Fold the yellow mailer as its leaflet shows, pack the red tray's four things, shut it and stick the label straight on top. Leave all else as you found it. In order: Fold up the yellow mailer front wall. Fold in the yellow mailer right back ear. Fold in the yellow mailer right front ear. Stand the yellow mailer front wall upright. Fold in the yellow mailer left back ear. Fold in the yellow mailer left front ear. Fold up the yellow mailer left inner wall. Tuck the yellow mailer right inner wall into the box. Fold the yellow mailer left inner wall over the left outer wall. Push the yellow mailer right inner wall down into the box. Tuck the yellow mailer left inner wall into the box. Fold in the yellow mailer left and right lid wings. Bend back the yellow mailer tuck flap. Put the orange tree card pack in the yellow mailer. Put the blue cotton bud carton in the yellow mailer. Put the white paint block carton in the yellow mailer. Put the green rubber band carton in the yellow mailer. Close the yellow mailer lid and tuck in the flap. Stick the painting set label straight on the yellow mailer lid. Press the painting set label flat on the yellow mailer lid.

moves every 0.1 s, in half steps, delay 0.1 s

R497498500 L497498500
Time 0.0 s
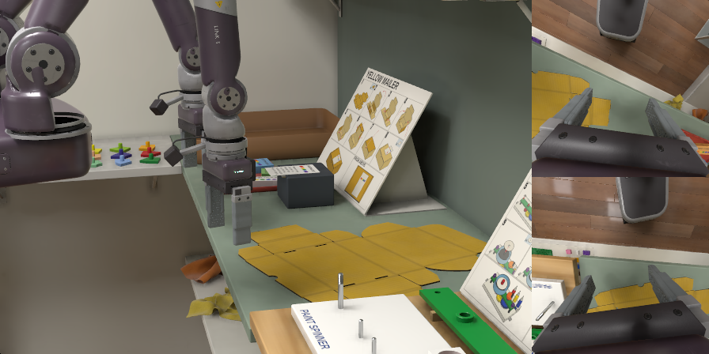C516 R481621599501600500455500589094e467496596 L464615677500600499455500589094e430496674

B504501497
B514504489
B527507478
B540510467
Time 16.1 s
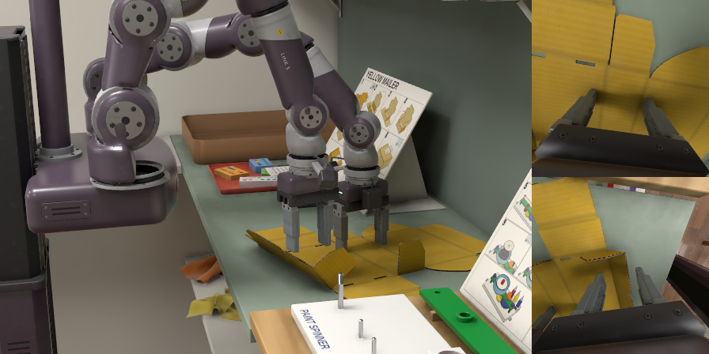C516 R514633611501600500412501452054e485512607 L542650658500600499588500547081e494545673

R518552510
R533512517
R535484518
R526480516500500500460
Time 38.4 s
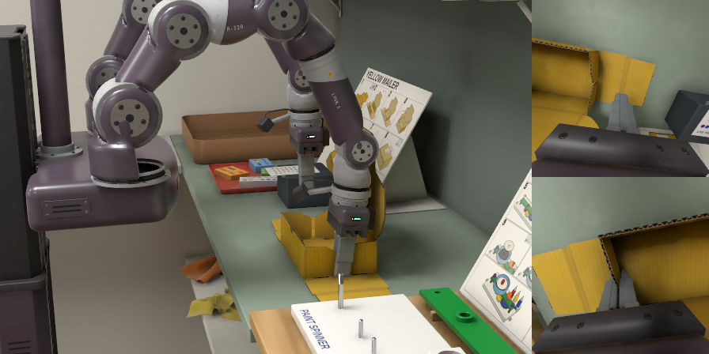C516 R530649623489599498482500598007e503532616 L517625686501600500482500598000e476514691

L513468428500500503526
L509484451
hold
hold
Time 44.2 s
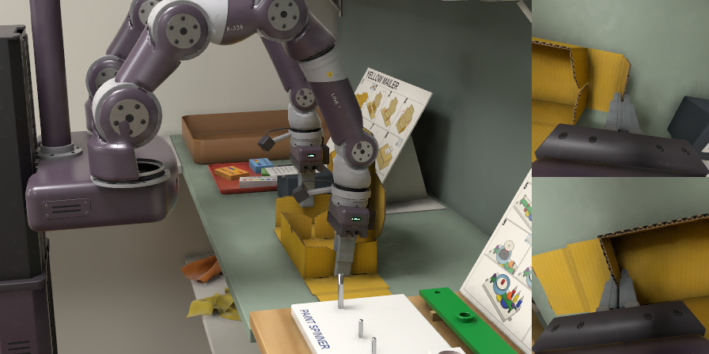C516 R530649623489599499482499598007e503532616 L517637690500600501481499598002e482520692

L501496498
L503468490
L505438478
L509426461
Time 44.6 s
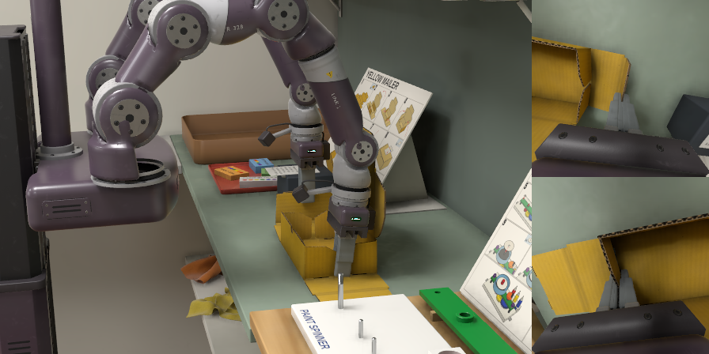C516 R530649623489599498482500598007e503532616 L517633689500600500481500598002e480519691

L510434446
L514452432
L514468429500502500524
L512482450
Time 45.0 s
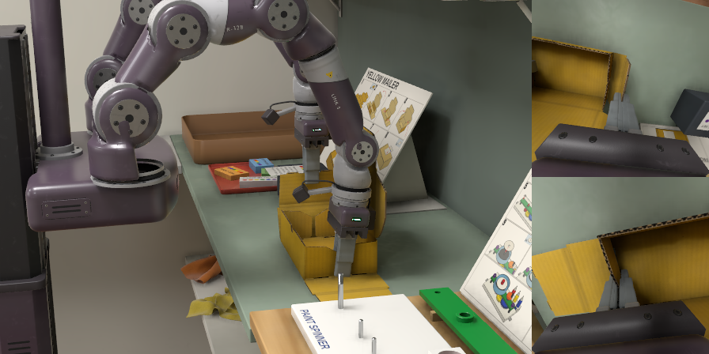C516 R530649623489599499482499598007e503532615 L519621677499600501481499598005e475512686

L505494481498500499500
L503500497
L498500509496500499500
L490494554484500497500
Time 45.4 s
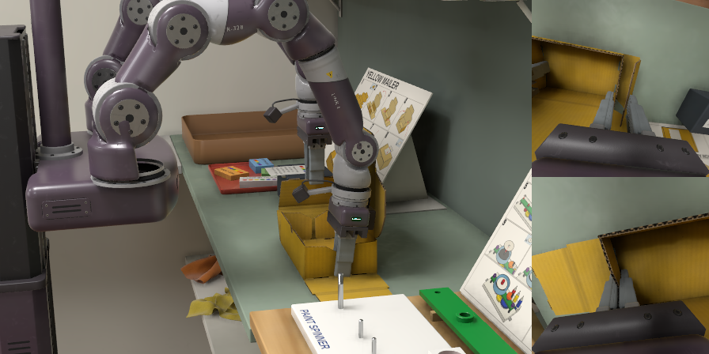C516 R530649623489599498482499598007e503532616 L520620673500600500482500598026e474512683

L479492604470500496500
L474510636464500494500
L474532633465500495500
L486528584478500495500
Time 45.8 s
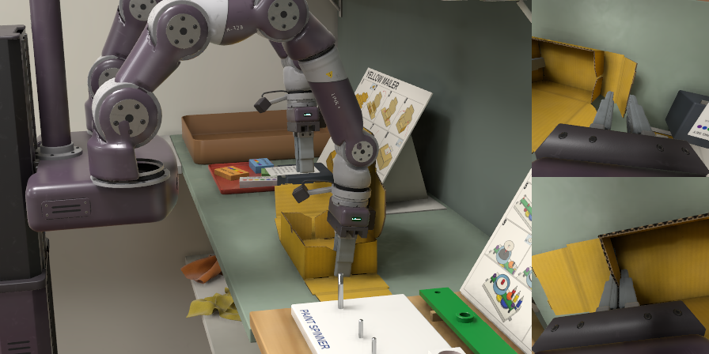C516 R530649623489599498482499598007e503532616 L516620695504598479482521596026e471510698

L495512532
hold
hold
hold
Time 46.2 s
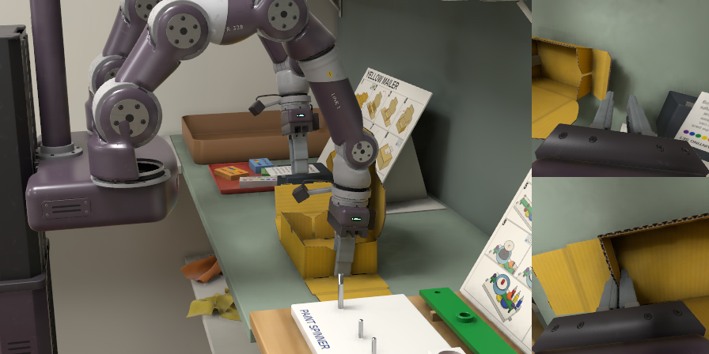C516 R530649623489599498482500598007e503532616 L515623702506596473483528594026e472512708

hold
L506540487490500500500
L509580474478502498500
L509602466477500497500
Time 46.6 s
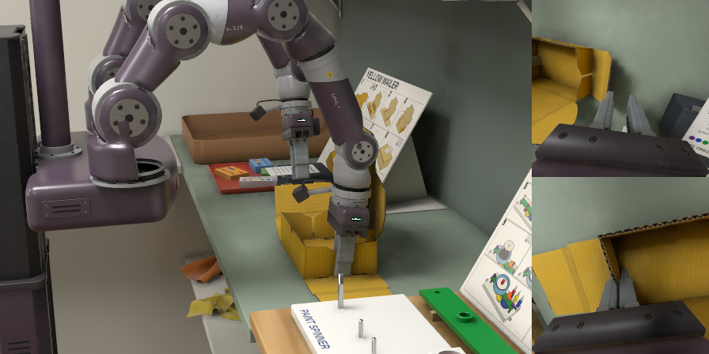C516 R530649623489599498482499598007e503532616 L515628701506595468483532593026e474514708

L508590465480500496500
L507538457484500497500
L507484447487500497500
L511456439
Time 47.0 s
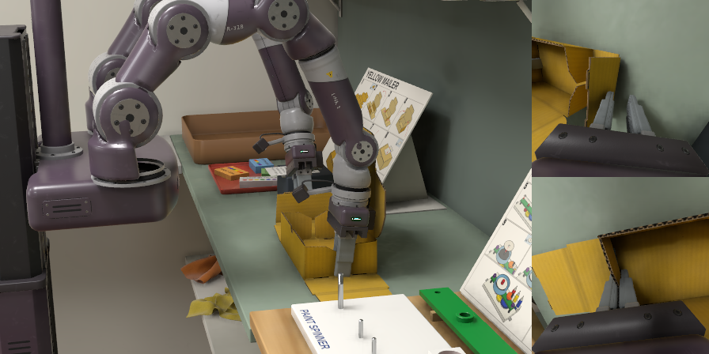C516 R530649623489599498482500598007e503532615 L517641693507590456484544588025e482528711

L512458435
L513470428
L514484426
L510498446
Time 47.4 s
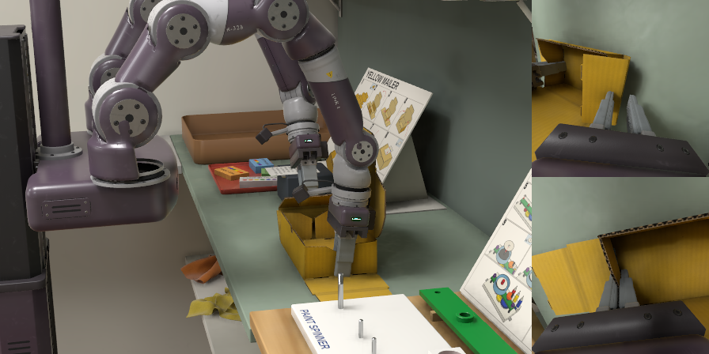C516 R530649623489599498482500598007e503532616 L519633680508589455484546587026e480522703

L508508468
L505518481504500501500
L504524488512500502500
L502518491525500505500
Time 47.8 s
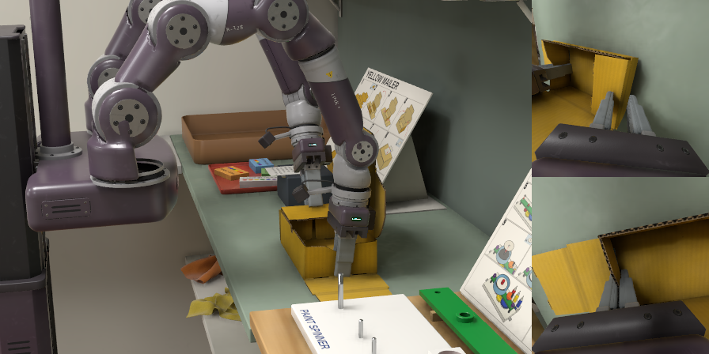C516 R530649623489599498482500598007e503532616 L521634674508590456484545588026e481523698

L504506493535500508500
L503500487541500507500
L504500483541500507500
L505504484541500507500
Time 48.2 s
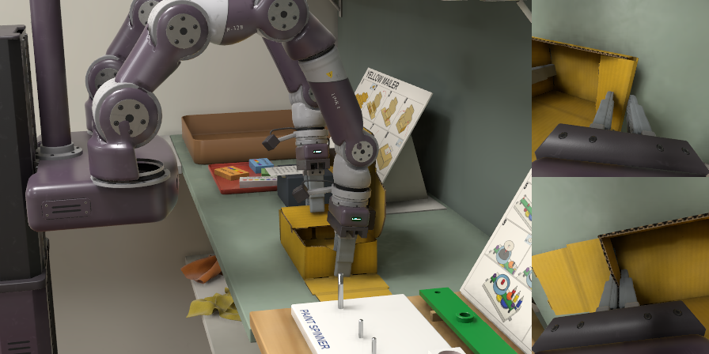C516 R530649623489599498482500598007e503532616 L521635672503598478483522596026e482521690

L504510488542500506500
L504512495542500506500
L503510500539500506500
L501508508526500503500
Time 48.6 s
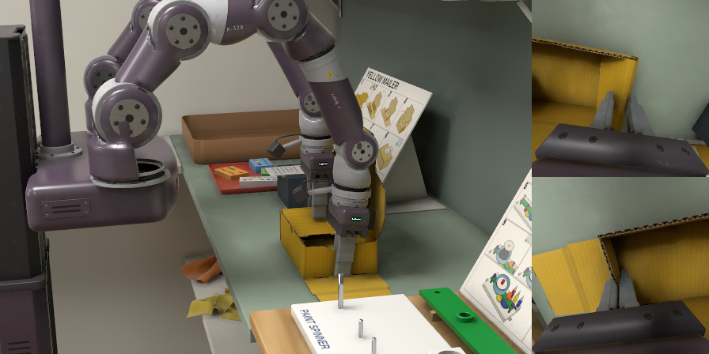C516 R530649623489599498482499598007e503532616 L521636670498600506482493598026e483522679

L500508513510500500474
L500508510493500499500
L500508500481500498500
L500508497480500496500
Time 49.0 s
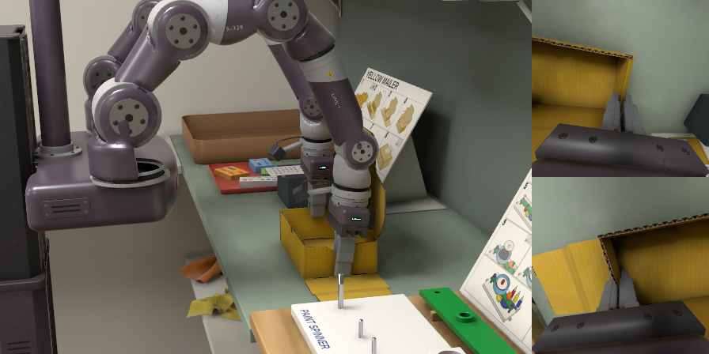C516 R530649623489599498482500598007e503532616 L521636672498600510482490598009e483524677

L501508498484500497500
hold
L501508498
hold
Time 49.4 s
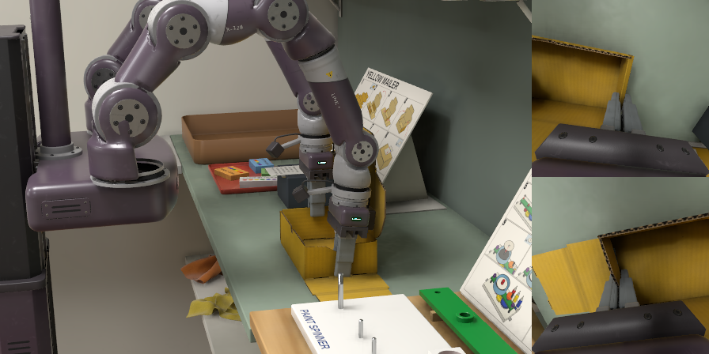C516 R530649623489599498482500598007e503532616 L521637672500600500482500598008e483522681

hold
L501516498500502500508
L500526497
L500534497
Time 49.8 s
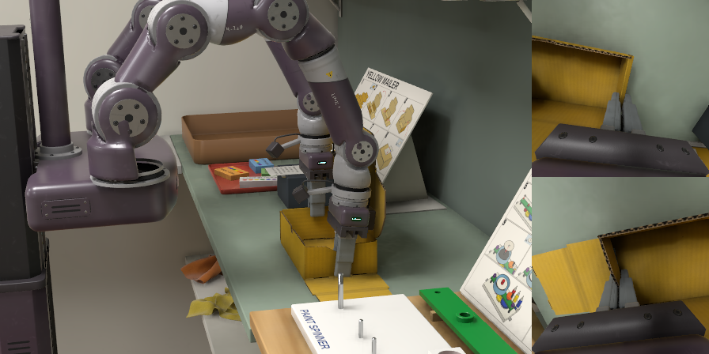C516 R530649623489599498482500598007e503532616 L521637672500600500482500598010e483522681

L500536497499500502508
L500534497
L500526497
L501524498502502501508
